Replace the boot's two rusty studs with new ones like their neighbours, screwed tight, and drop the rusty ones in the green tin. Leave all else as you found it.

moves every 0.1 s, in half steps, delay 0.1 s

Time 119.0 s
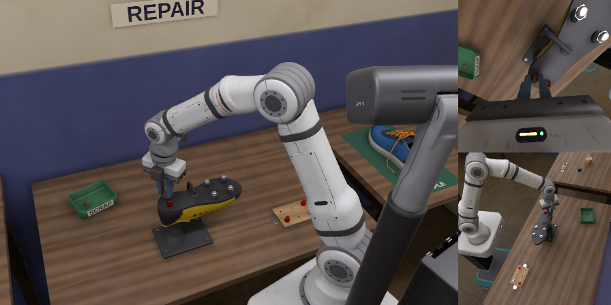C540 R465721467500600499597500477015e531609428

R500494500502392500500
R500494500502392500500
R500494500502392500500
R500494500502402502500
R500496500502440500500
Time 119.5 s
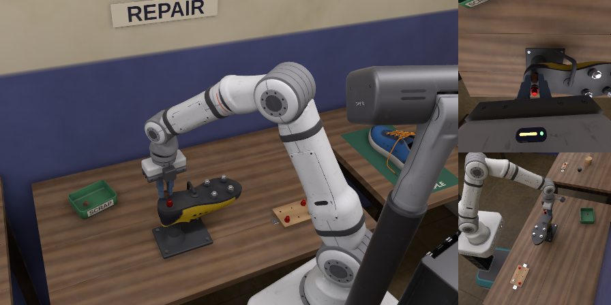C540 R465720467500600500577500564015e531608427

R502500500500478500500
hold
hold
R500480498
R496460501
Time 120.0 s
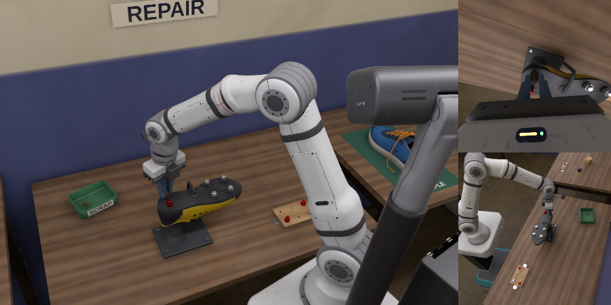C540 R465719467500600500570500571015e532608427

R474450515
R447458533
R419476550500502502500
R404490558503504504500
R397498561507506511500
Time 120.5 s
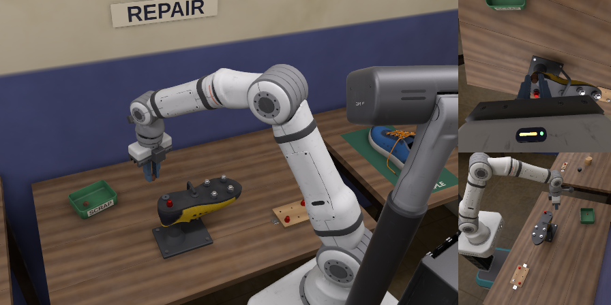C540 R450710476499600500571501570015e524614432

R395502563510508515500
R395504565512508520500
R395510565511510522500
R397526561511510522500
R402542558509510521500
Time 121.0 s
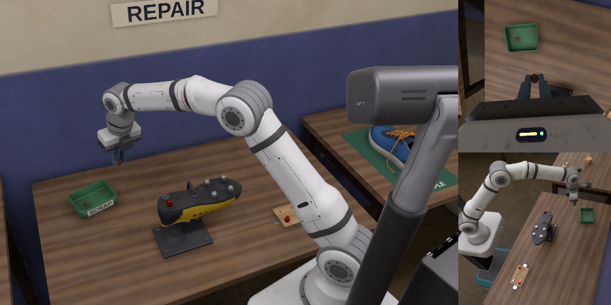C540 R423713491484598510576506565015e510629440

R415564551510508519500
R428582543508510517500
R445598533504508513500
R461606523501508508500
R476602515499508504500
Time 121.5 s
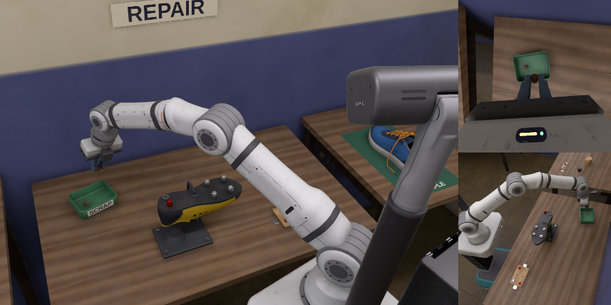C540 R407731501474595515579512560015e500645446

R487592508
R494574503
R498556500
R500530500
R500510498500502500500
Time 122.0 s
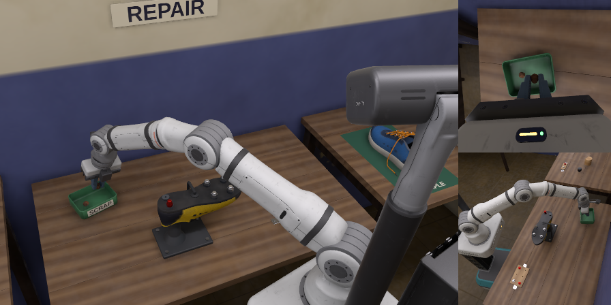C540 R405751502473595516581513558015e494660450

hold
hold
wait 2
R500516500
R500534500
R500542500
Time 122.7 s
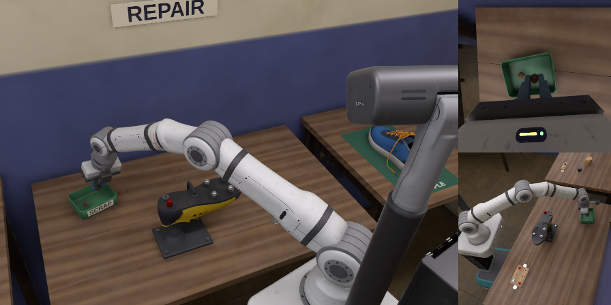C540 R405753502474595516581513557015e494662450

R500534500500500500510
R502520500500500502508
hold
R500500500500500500500
hold
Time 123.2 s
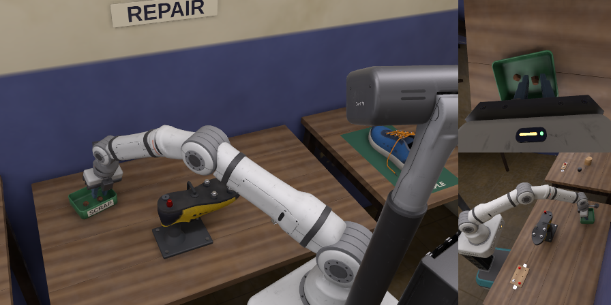C540 R405759503473595516581514557023e493664450

hold
hold
R502480500
R502456500
R502426500
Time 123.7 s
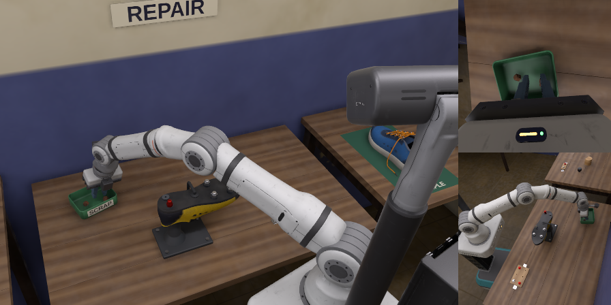C540 R404757503473595516581513557023e494662450

R500408498
R500394498498504500500
R504388499496510501500
R518388498496516503500
R537394497496518503500
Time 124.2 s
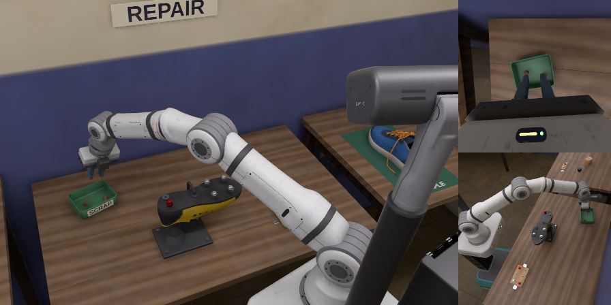C540 R405735502473595516583514554023e497652448

R563412494496520501500
R588432491494522499500
R604452490492524499500
R612464489492524499500
R615476487492524497500
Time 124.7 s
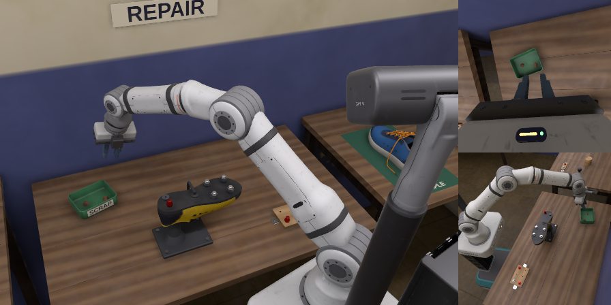C540 R425714501475595516592518535023e515625442

R617482487491526495500
R617490487491528493500
R618494489491530493500
R619498487489530492500
R621500488489530492500
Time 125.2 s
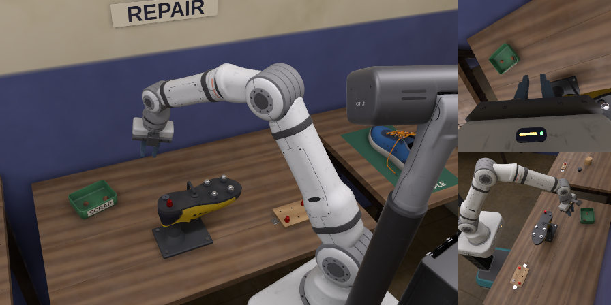C540 R455710498482597514598516511023e532611437

R619502487489530492500
R619500487489530492500
R619500485489528490500
R619500487491528491500
R619502487491528493500
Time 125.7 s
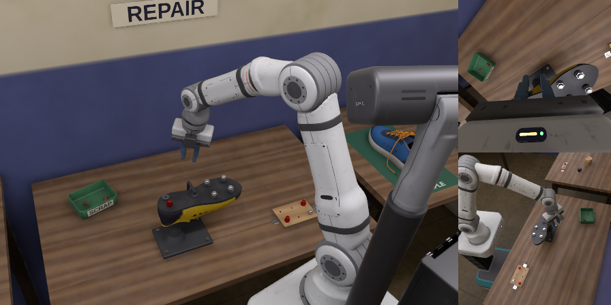C540 R482710494490599509598511486023e544604432

R619500487491528493500
R619500487491528493500
R617500487493526493500
R617502487493524495500
R617504487495524495500
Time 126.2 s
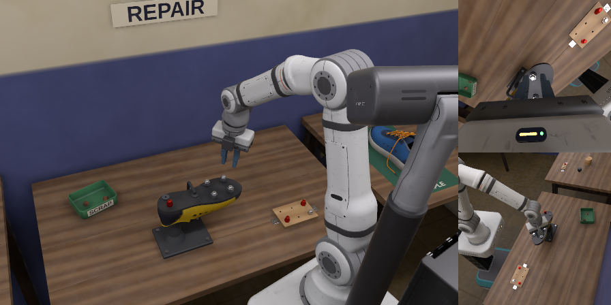C540 R512710491497600503592504462023e558599426

R616512489497522496500
R612524489499518496500
R608540490498516498500
R600556491500514498500
R588572493500510498500
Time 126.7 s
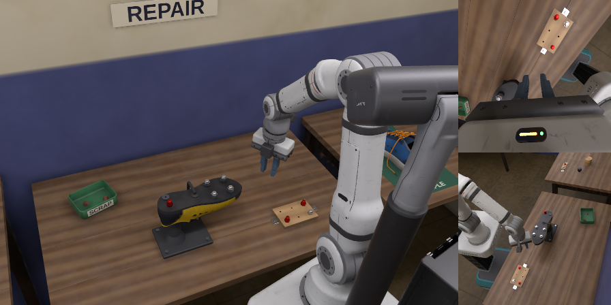C540 R544717488499600500583500444023e568597422

R571588495
R553600497
R537602497
R523592497
R512580500
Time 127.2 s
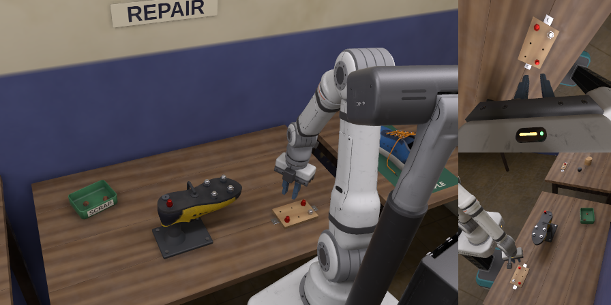C540 R559740486500600500582500442023e568603441

R504562501
R500546500
R500524500
hold
R500500500
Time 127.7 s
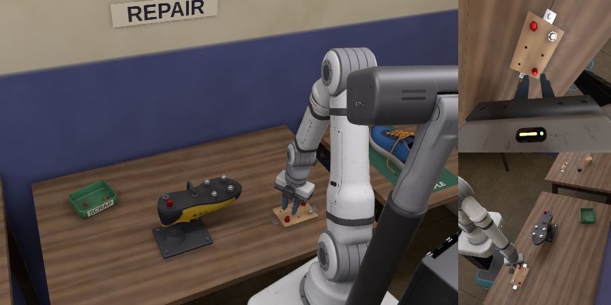C540 R560752486500600500582500442023e566608451

hold
R500502500
R500514500
R500526500
R500536500
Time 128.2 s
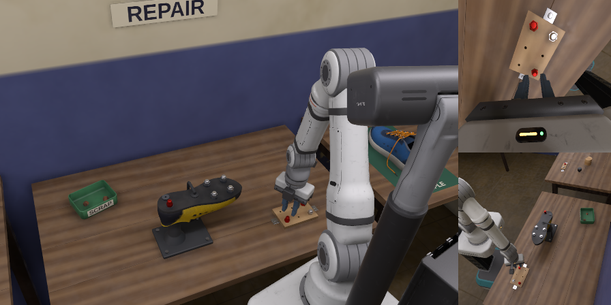C540 R560755486500600500582500442023e566609453

R500540500
R500534498
R500524500
R500512500
hold
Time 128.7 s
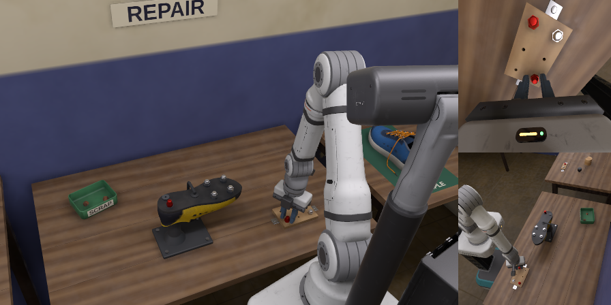C540 R560762486500600500582500442023e565614460

hold
hold
R500498500500500500477
hold
hold
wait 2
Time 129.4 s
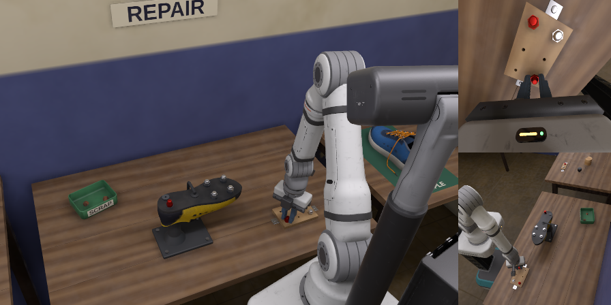C540 R560762486500600500582500442016e565614460

hold
R500492500
R500480500
R500458498
R500432500
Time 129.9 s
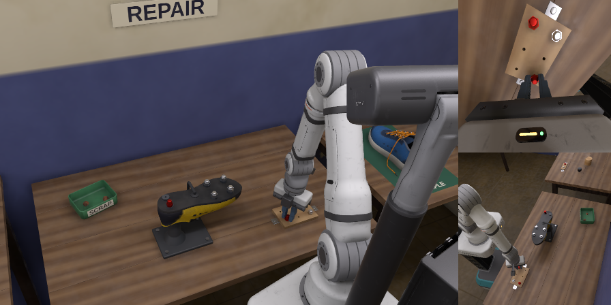C540 R560758486500600500582500442015e565611456

R500410500
R500394500
R498388498
R492386497
R476392495498494500500
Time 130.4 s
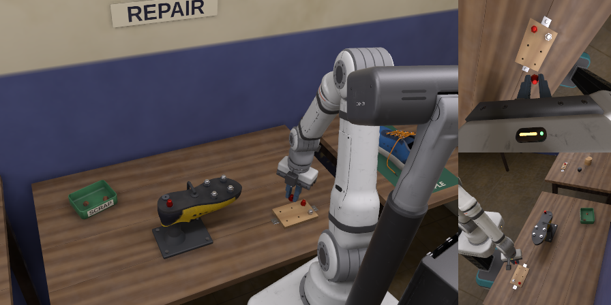C540 R559732486500600500582500442015e570599431

R453400492498486500500
R427416486500478500500
R410434482500470502500
R398454478500462502500
R390468479498456502500
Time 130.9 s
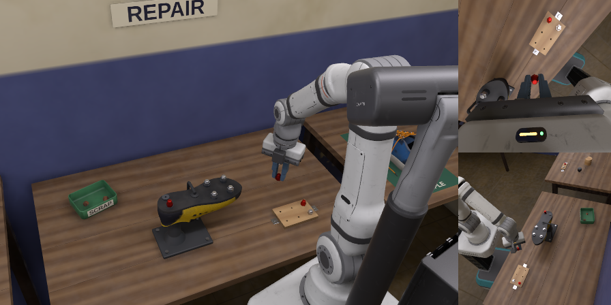C540 R543713483500600500591500458015e570595416

R386480477500452500500
R386488477500450502500
R384494477500448502500
R384498479498446502500
R382500478500444500500
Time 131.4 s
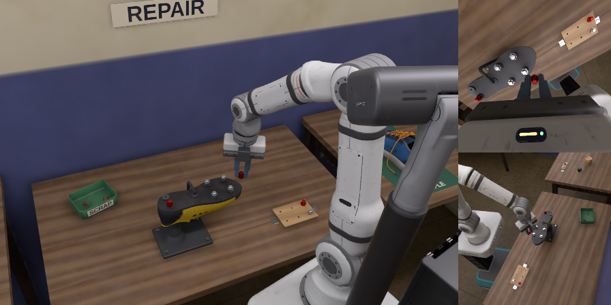C540 R515708477500600500600500499015e564596416

R384502477500444502500
R384502477500446502500
R384502477500448502500
R386504479500452500500
R392504480500454500500
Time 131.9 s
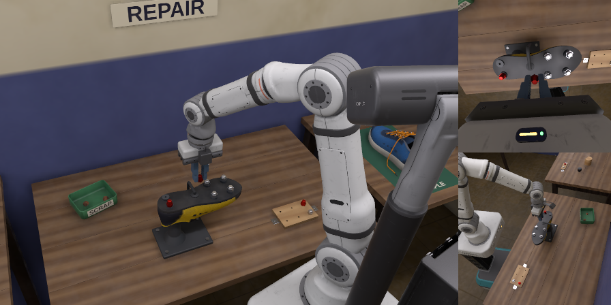C540 R483708470501600500587499549015e546601422

R404506481500458502500
R419506483500462502500
R443512488500472502500
R471522494500482502500
R490522499
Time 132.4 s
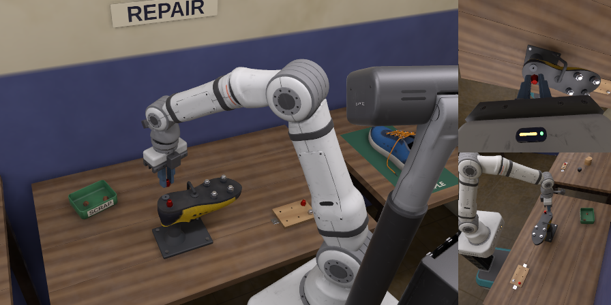C540 R465711466500600500570500572015e535606425

R500512500500498500500
hold
hold
R500514502
R500530502
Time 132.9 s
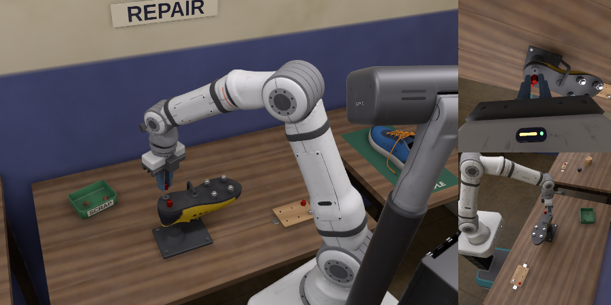C540 R465713467500600500569500572015e534606426

R498538502
R498534502
R500526500
R502518500500508500500
R500510500500546500500
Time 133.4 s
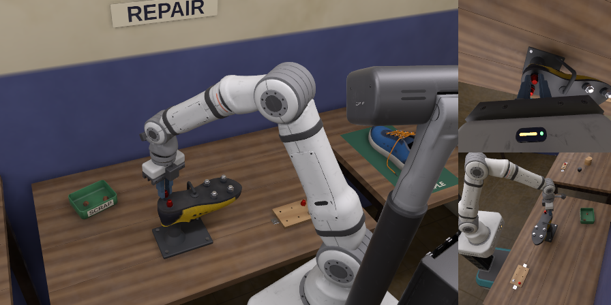C540 R465721467500600500569500572015e531608428

R500506500498588502500
R500506500498612502500
R500506500498618500500
R498506498498620500500
R498506498498620500500
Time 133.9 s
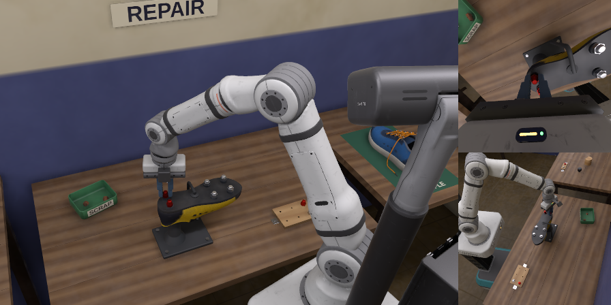C540 R465721467500600500599500489015e531609428

R498506498498620502500
R498506500498620502500
R496506499498620502500
R496506499498620500500
R496506499498618502500
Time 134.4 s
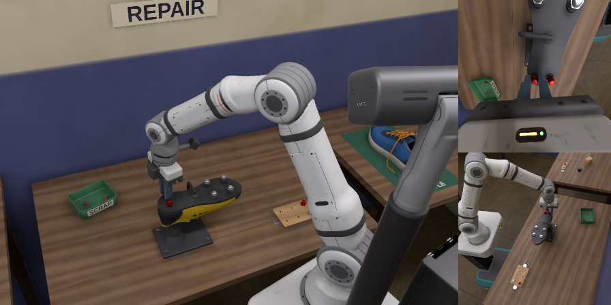C540 R465721467500600500540500408015e530609428

R496506499500618502500
R496506501500620502500
R496506501498620502500
R496506501498620502500
R496506501500620502500
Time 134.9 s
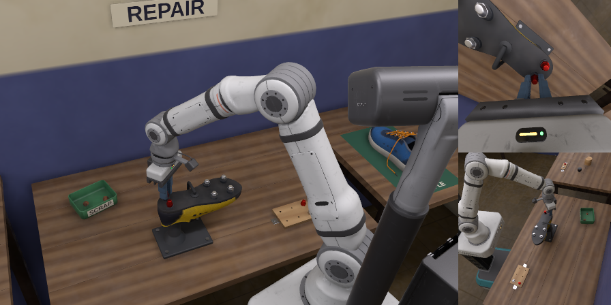C540 R465721466500600500441500419015e531609428

R496506503500620502500
R496506503500620502500
R497506504500620502500
R497506504500618502500
R497504504500618502500
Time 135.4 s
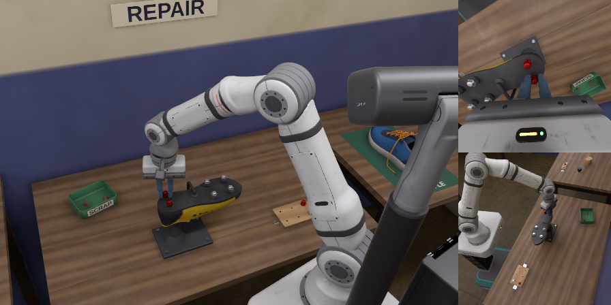C540 R465721466500600500400500510015e530609428

R499502504500620502500
R499502504500620502500
R499500504500620502500
R500498502500620502500
R502496502500620502500
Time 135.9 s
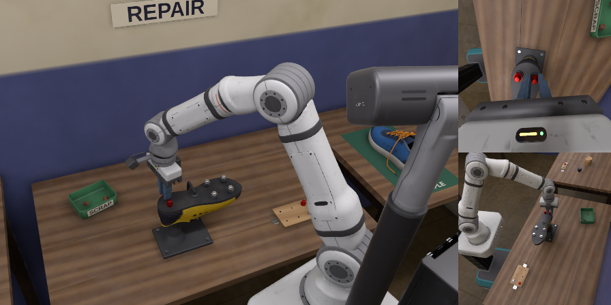C540 R465721467500600500458500591015e530609428

R502494502500620502500
R502494502500610502500
R502494500500572500500
R502494500500530500500
hold
